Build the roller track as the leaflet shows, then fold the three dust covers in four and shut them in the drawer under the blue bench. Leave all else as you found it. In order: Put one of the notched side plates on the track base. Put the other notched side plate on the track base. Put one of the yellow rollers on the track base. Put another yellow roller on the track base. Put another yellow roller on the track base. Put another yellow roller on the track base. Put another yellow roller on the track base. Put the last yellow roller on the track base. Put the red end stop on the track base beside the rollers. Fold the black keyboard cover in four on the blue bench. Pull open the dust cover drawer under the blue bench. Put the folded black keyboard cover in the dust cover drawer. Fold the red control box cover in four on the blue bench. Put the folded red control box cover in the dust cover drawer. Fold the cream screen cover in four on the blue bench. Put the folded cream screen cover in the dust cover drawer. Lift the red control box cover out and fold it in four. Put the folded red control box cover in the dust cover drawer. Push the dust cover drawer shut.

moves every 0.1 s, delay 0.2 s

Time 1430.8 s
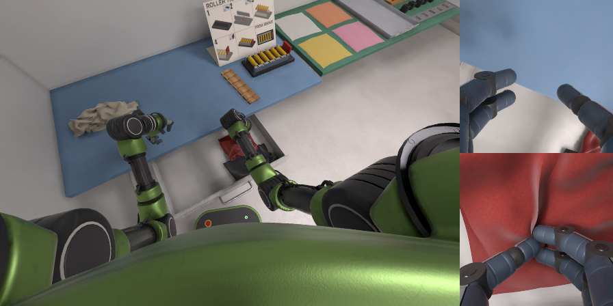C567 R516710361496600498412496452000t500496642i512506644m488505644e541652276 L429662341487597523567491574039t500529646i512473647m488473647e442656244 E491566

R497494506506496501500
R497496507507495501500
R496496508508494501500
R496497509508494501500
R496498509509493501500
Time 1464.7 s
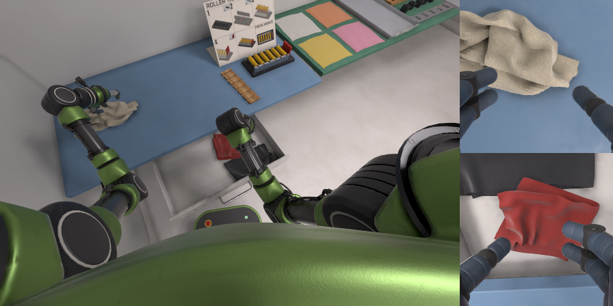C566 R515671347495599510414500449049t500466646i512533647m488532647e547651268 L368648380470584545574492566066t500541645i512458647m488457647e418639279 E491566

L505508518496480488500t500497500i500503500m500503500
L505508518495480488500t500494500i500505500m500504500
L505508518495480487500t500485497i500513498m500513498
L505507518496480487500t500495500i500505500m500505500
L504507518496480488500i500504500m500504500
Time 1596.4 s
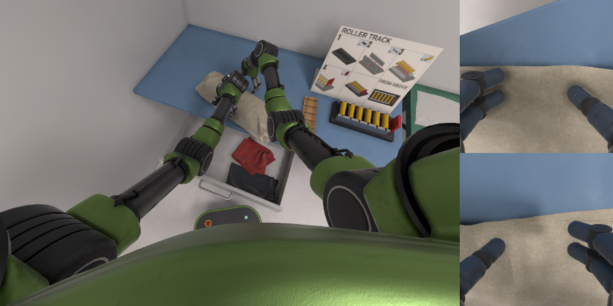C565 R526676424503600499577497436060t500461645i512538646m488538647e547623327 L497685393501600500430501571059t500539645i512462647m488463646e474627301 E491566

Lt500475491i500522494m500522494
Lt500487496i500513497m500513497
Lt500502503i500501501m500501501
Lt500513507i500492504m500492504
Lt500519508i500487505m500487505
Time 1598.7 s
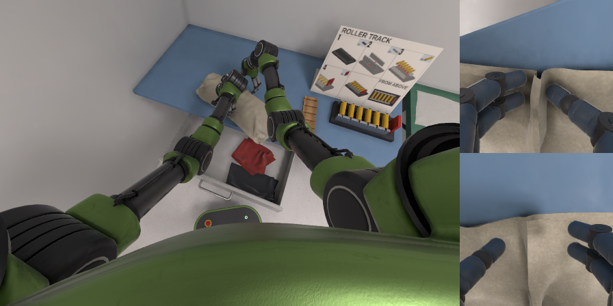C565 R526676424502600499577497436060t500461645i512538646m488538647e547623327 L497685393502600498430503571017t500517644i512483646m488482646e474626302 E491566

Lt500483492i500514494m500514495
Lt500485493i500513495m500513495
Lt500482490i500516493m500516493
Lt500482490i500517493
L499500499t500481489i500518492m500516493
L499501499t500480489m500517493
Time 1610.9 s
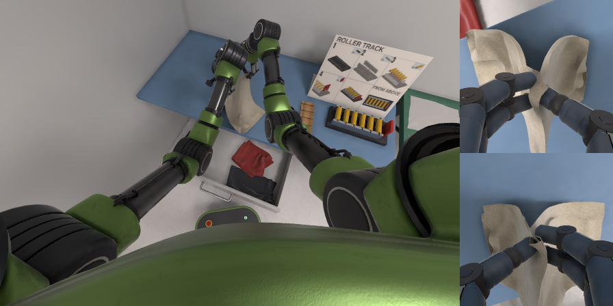C566 R523651423505600506577500436000t500493642i512507644m488508645e544621326 L495649393506600506434500575000t500506641i512492644m488492644e471625302 E491566

R491466492503497497500 L494468491503499498500
R491466492502497498500 L494469491503499497500
R491466492502497498500 L494468491503499497500
R492465492502497498500 L494468491503499497500
R491465492503497497500 L494468490503499498500
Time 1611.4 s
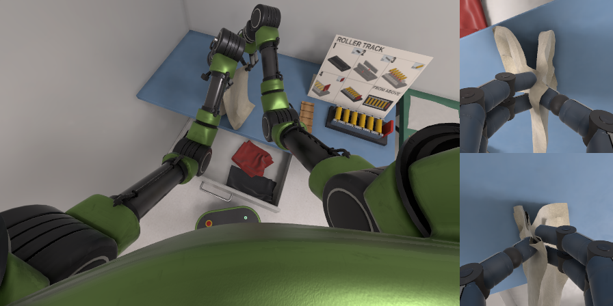C566 R520639421508599510579499439000t500493642i512507644m488508645e541620327 L493637390509599510433498574000t500506641i512492644m488492644e471626302 E491566

R492467492503497497500 L495470491503499498500
R493476494 L496478493
hold
L498494497
hold
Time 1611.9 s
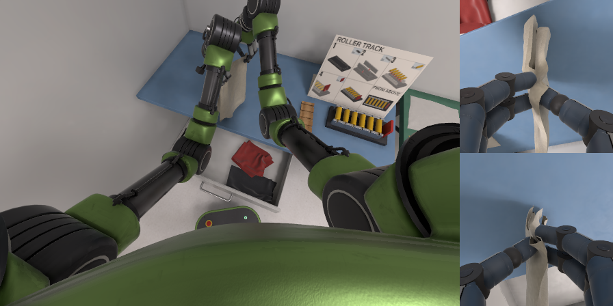C566 R517626418511598513581499442000t500493642i512507644m488508645e539617329 L491626387512598514432497573000t500506641i512492644m488492644e471625303 E491566

hold
hold
hold
hold
hold
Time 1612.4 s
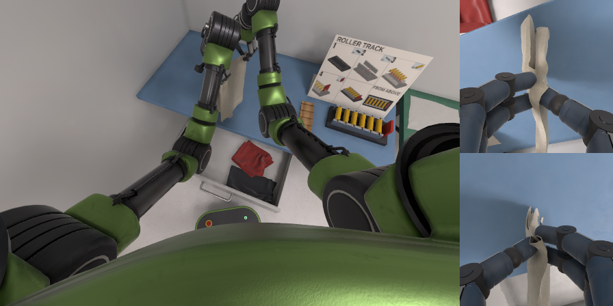C566 R517625418511598514582499442000t500493642i512507644m488508645e538617329 L491625386512598514432498573000t500506641i512492644m488492644e471624303 E491566

hold
hold
hold
hold
hold
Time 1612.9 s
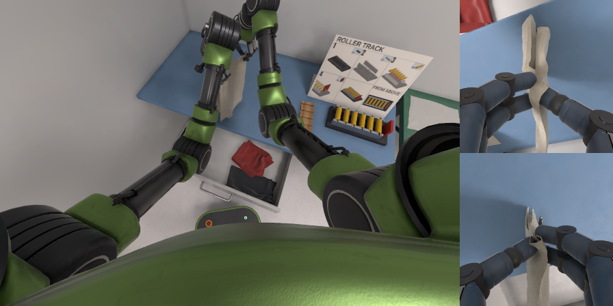C566 R517625418511598514582499442000t500493642i512507644m488508645e538617329 L491625386512598514432498573000t500506641i512492644m488492644e471624303 E491566

hold
hold
hold
hold
R489499494501499501500 L490499493501500500500
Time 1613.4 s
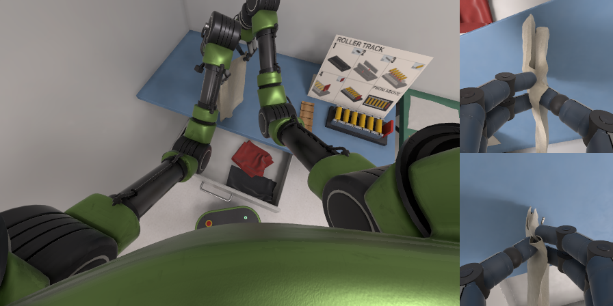C566 R517625418511598514582499442000t500493642i512507644m488508645e538617329 L491625386512598514432498573000t500506641i512492644m488492644e471624303 E491566

R479498489501498501500 L480499488502499501500
R469498485502497501500 L471499483
R465498484502497501500 L467499481503499502500
R464498483502497502500 L466499481
R464499483502497502500 L466499481502499502500
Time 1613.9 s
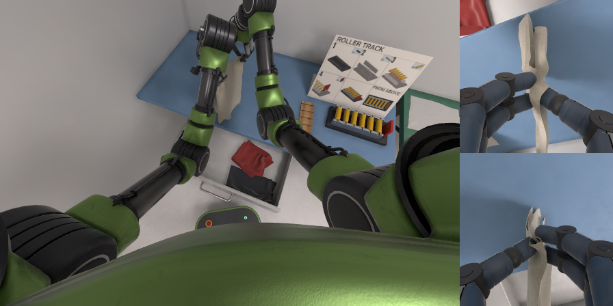C566 R512625416510598515583500444000t500493642i512507644m488508645e536618328 L487625384511598516431496573000t500506641i512492644m488492644e468627301 E491566

R465499483502497502500 L467499481502499502500
R465499484502497502500 L468499481502499502500
R465499484501497502500 L467499481502498502500
R465499483501497502500 L467499481502498502500
R465499483502497502500 L467499481502498502500
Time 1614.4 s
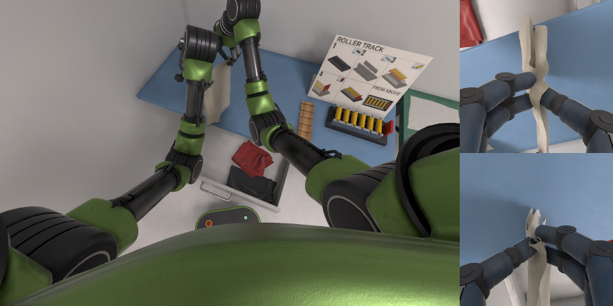C566 R498625411507598518585503447000t500493642i512507644m488508645e531620324 L474625377509598519431492572000t500506641i512492644m488492644e463633296 E491566

R465499483502497502500 L468499480503499502500t500480488
R466499483502497501500 L470499479503499502500
R469499482502497501500 L472499478502498502500
R471499481502497501500 L475499478502497501500
R473500480502496501500 L477500477502497500500
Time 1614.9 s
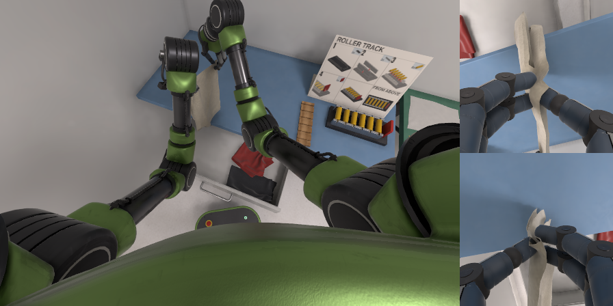C566 R485624405504598520587506451000t500493642i512507644m488508645e525622321 L461624371506597523430488570000t500506641i512492644m488492644e457638291 E491566

R474500480 L479500477502497500500
R475500479501496500500 L479500476502497500500
R475500479501497500500 L479500476502496500500
R475499479501496500500 L479500476502496500500
R476499479501497501500 L479500476502496500500
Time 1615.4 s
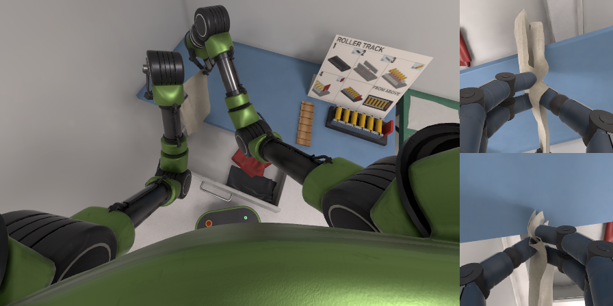C566 R474625398502597522589508455000t500493642i512507644m488508645e520624316 L452624362505596526427486567000t500506641i512492644m488492644e453642286 E491566

R475500479501496501500 L479499476502497500500
R476500479502497501500 L479500476502497500500
R476501480502496501500 L480500476502497500500
R478502481 L483503478502497501500
R480504482501497500500 L485506480501497501500
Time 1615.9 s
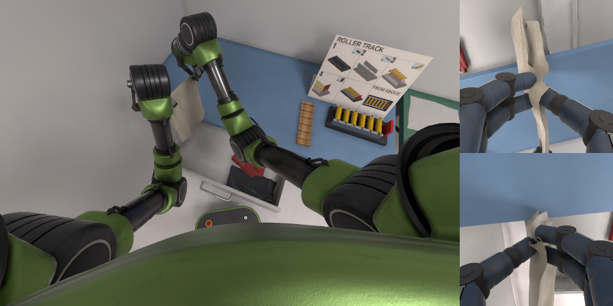C566 R464625390501597524591509459000t500493642i512507644m488508645e516626312 L444625354504596529424484563000t500506641i512492644m488492644e449646279 E491566

R484508484500497500500 L489510483500497501500
R488512486500497500500 L493513485499497500500
R491515488499497500500 L495516487498497500500
R493517489 L497517488498497500500
R494518489499498500500 L497517488498497500500
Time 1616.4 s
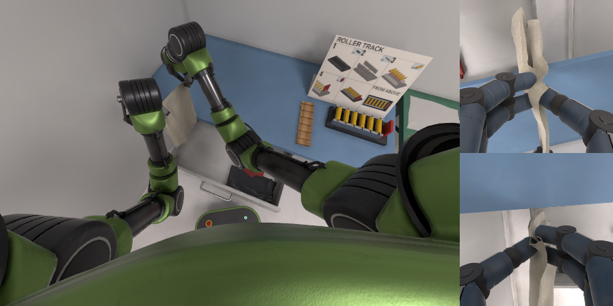C566 R456627384500597525592510463000t500493642i512507644m488508645e513628308 L438628347502595530422483560000t500506641i512492644m488492644e447649272 E491566

R494518489499498500500 L498517489498498500500
R495519490499498500500 L497517489498498501500
R495518491499498500500 L497517491498498501500
R495517493499498499500 L497517493498498500500
R495517495 L497516495
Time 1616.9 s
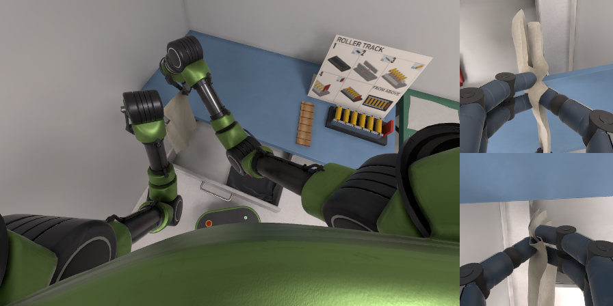C566 R453634380499597524593509466000t500493642i512507644m488508645e514631305 L436634343501596527420485557000t500506641i512492644m488492644e446652265 E491566

R495516497 L497515498498499499500
R496515499 L496515499
R496514500499500499500 L496515500498500499500
R496514501 L496514501
R496514502499500499500 L496513501498500500500
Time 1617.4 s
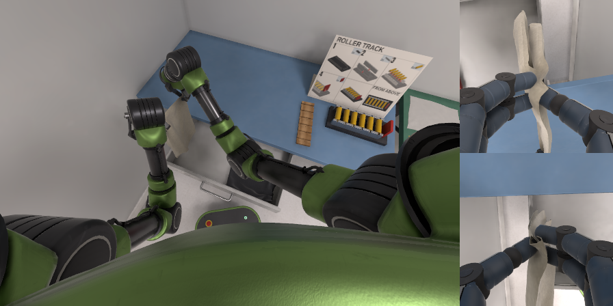C566 R451641378500597523594508467000t500493642i512507644m488508645e514633303 L435641341501597525418486556000t500506641i512492644m488492644e445653259 E491566

R496514502 L496513501
R496514501499500499500 L496514501498500500500
R496513501 L497513501499500499500
R498510500 L498509501
R499505500 L499505500
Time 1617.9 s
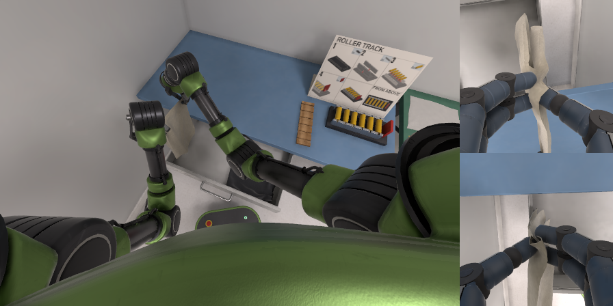C566 R449647379501598521594506467000t500493642i512507644m488508645e514633302 L433647342502597522418488557000t500506641i512492644m488492644e445654257 E491566

hold
hold
hold
hold
hold
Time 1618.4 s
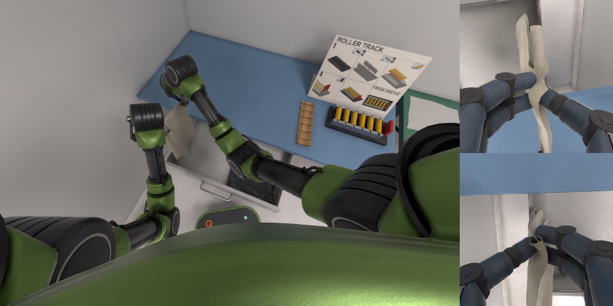C566 R448650380502598521594505467000t500493642i512507644m488508645e514633302 L432649342503598522418489557000t500506641i512492644m488492644e444654255 E491566

R502499499 L502499499
hold
hold
R502499500 L502499499
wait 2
R501499499
hold
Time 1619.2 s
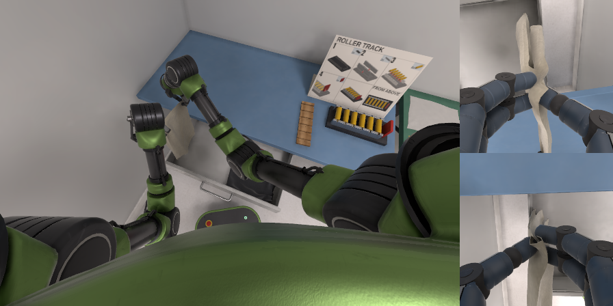C566 R449650380502598521594505467000t500493642i512507644m488508645e514633302 L432649342502598522418489557000t500506641i512492644m488492644e444654255 E491566

R501502499 L501502499
R503506498 L503506499500500501500
R504510498500500501500 L504510498
R505512497 L505512497
R507513496 L507513496501500501500
R509513495501500501500 L509513496
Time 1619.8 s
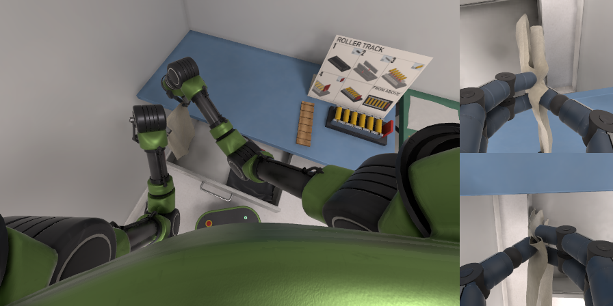C566 R449652380501598521594506467000t500493642i512507644m488508645e515633301 L433651342502598522418489557000t500506641i512492644m488492644e445654254 E491566

R512512495501500502500 L512513495501500502500
R514512494 L514512493501500502500
R516511493501500502500 L516511493
R517511492 L517511492501500501500
R518511492502500501500 L518510492501500501500
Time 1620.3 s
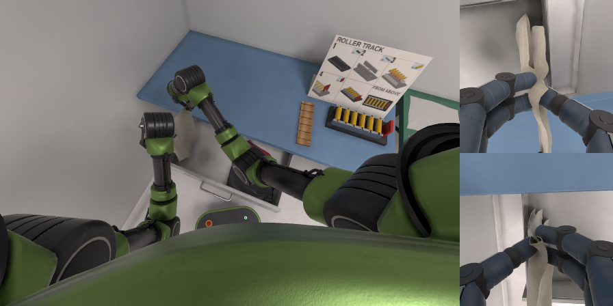C566 R453657378499598521594508467000t500493642i512507644m488508645e519637298 L437657341500597523419487557000t500506641i512492644m488492644e445655249 E491566

R518511492502500501500 L518510492502500501500
R518510492 L518510492
R518510492501500501500 L518511492502500501500
R518511492501500502500 L518511492501500502500
R518511492 L518512492
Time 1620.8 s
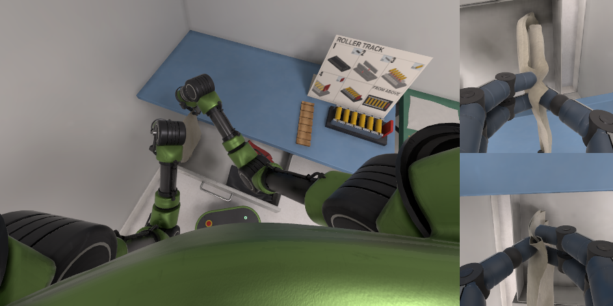C566 R459661375498597523594510467000t500493642i512507644m488508645e524642293 L443661338499597525419485556000t500506641i512492644m488492644e445655243 E491566

R518513491501500502500 L517512492501500502500
R517513492 L517513492
R517515492501500501500 L517515492502500501500
R516516492501500502500 L517516492502501501500
R516517492501500502500 L516517492
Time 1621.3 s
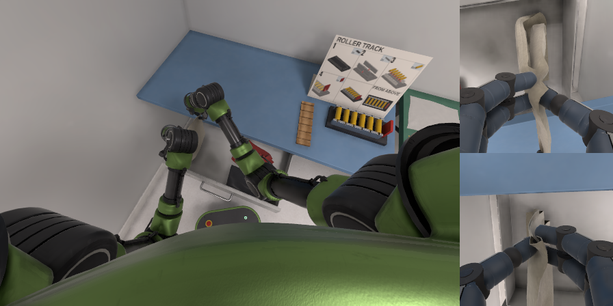C566 R466666373496597524594512467000t500493642i512507644m488508645e530646288 L450666335496597526419482556000t500506641i512492644m488492644e444655238 E491566

R517517492501500502500 L516517492502501502500
R517517493502500502500 L516517492
R517517493 L516518492501500502500
R516518492502500502500 L516517492501500502500
R516517493 L517517493502500502500
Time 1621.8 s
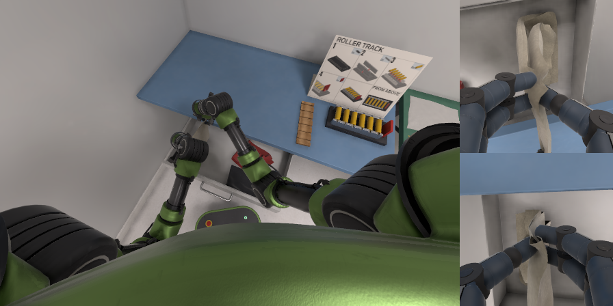C566 R472673370493596526593515467000t500493642i512507644m488508645e536650282 L456673332494596528420479556000t500506641i512492644m488492644e441655234 E491566

R516517492501500502500 L517517492
R516517492501500502500 L517517492502500501500
R516517492501500502500 L516517492501500501500
R517518492501500502500 L516517493502500501500
R517517493502500502500 L516518493502500502500
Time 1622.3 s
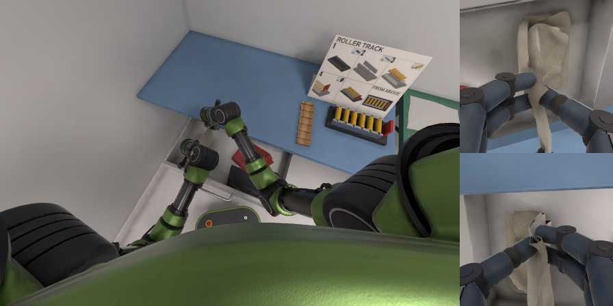C566 R478680367491596528593518468000t500493642i512507644m488508645e541652275 L462680330492595530421476556000t500506641i512492644m488492644e439655232 E491566

R517518493 L516518493
R516517493502500502500 L516517492501500502500
R516517493 L515516492
R515516493501500502500 L515516493501501501500
R514515493501500502500 L514515493502501501500
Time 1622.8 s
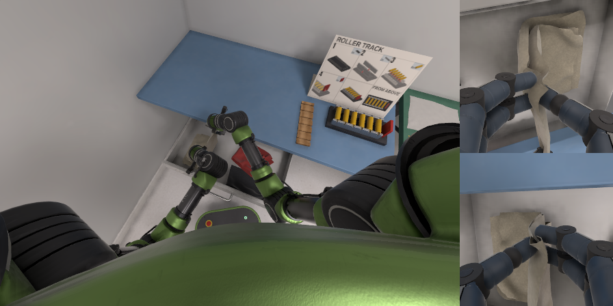C566 R484686362489595529593521468000t500493642i512507644m488508645e546653265 L468686324490594532421473555000t500506641i512492644m488492644e438654228 E491566

R513514494 L513514494
R512513494501501502500 L512513494502500502500
R512513494 L512513494
R512513494501501502500 L512513494
R512513494 L512513494501500501500
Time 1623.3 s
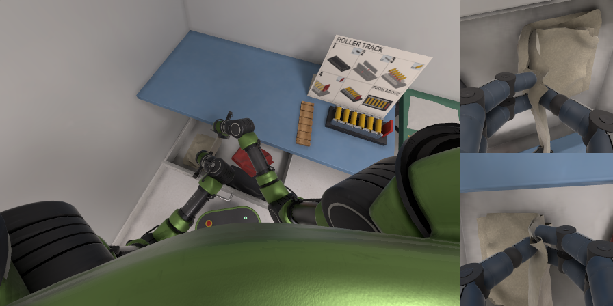C566 R489692359486594530592524468000t500493642i512507644m488508645e549654260 L473691322488593534422470555000t500506641i512492644m488492644e437654228 E491566

R512513494502500501500 L512513494501500501500
R512513494502500501500 L512513494501501501500
R512513494 L512513494501501501500
R512514494501500502500 L512513494502500501500
R512513494 L512513494502500502500
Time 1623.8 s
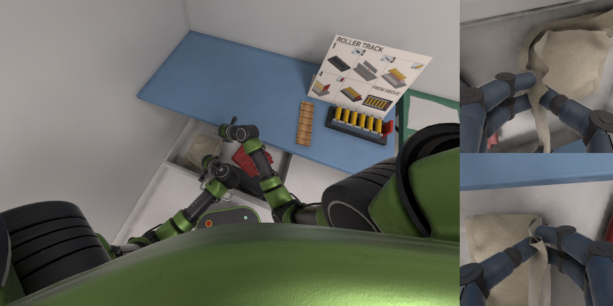C566 R494697357485593532591526469000t500493642i512507644m488508645e552654255 L478697320487593535422468555000t500506641i512492644m488492644e438654230 E491566

R512513494501500502500 L512513494
R512513494 L512514494
R512513494501500501500 L511513494501500501500
R511513495502500501500 L512513495
R512513495 L511513495501501501500
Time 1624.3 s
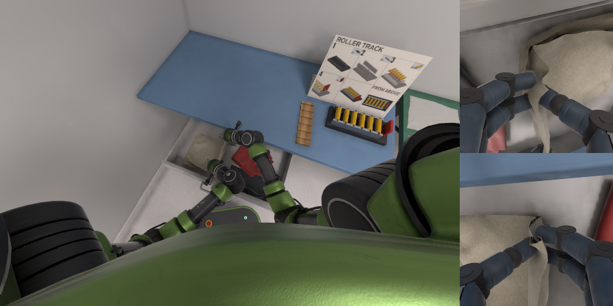C566 R498702355483593533591528469000t500493642i512507644m488508645e554654251 L482702318485592537423465554000t500506641i512492644m488492644e439654231 E491566

R512514494501500502500 L512513494501501501500
R510511495 L509511495
L506507496501500501500
hold
hold
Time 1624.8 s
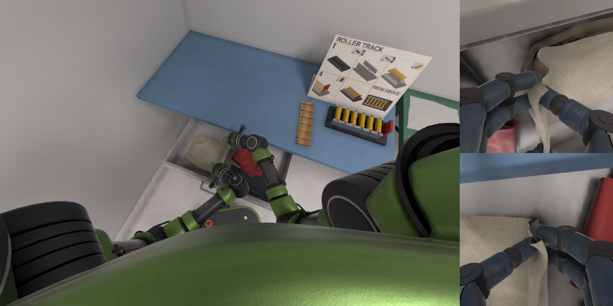C566 R503707354481592534590530469000t500493642i512507644m488508645e555654247 L486707316484591538424464554000t500506641i512492644m488492644e440654233 E491566

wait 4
R499500499
hold
hold
hold
R502502498 L502502498
R505504497501500501500 L505504497
R508506496 L507506496501500501500
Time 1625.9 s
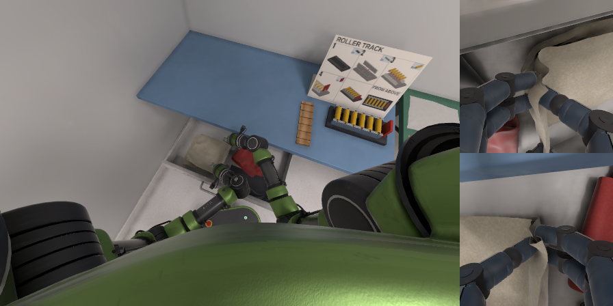C566 R503708354481592534590530469000t500493642i512507644m488508645e555654247 L487708316483591539424463554000t500506641i512492644m488492644e441654234 E491566

R509507496 L509507496
R509506496 L509507496
R508506496 L509507496500500501500
R508506496 L508506495
R508506496 L508506495
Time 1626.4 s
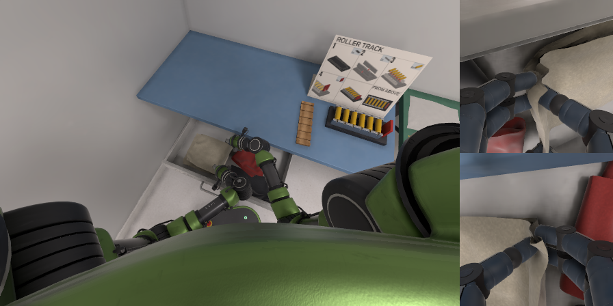C566 R505710352480592535590531469000t500493642i512507644m488508645e555654245 L489710315482590539425462553000t500506641i512492644m488492644e442654235 E491566

R508505495 L508505495
R509505495 L508505496
R508505495 L508505496
R508504496 L508504496
R506503497 L506503496
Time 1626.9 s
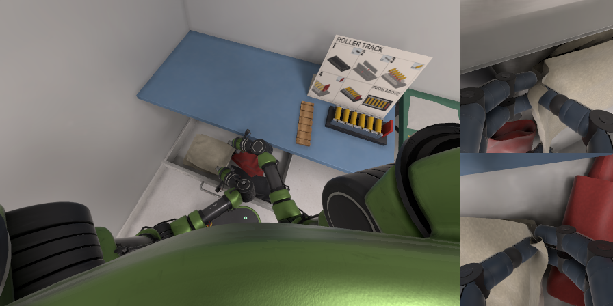C566 R509713351480592535590532469000t500493642i512507644m488508645e555654243 L492712313482590539425461553000t500506641i512492644m488492644e444654236 E491566

hold
hold
hold
hold
hold
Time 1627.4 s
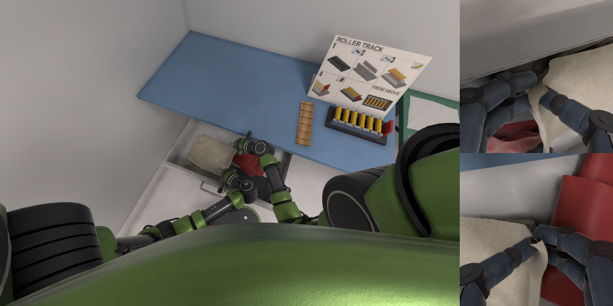C566 R511714350480592535590532469000t500493642i512507644m488508645e555654242 L495714312482590539425462554000t500506641i512492644m488492644e446654237 E491566

R500499499500500501500t500519489i500485493m500483492 Lt500483490i500516492m500515493
R501498499t500508497i500494498m500493497 L501499499t500494497i500506497m500505498
R502498499t500493502i500506501m500505501 L502499498t500508503i500495501m500494502
R502498498t500489504i500510503m500509502 Lt500513504i500491502m500490502
R503499498t500485504i500513502m500513502 L502499497t500516505i500487503m500487503
R503499498t500492502i500508501m500507501 L502499498t500509503i500492502m500493502
Rt500494500i500506500m500506500 L502498497t500506501i500494501m500495501
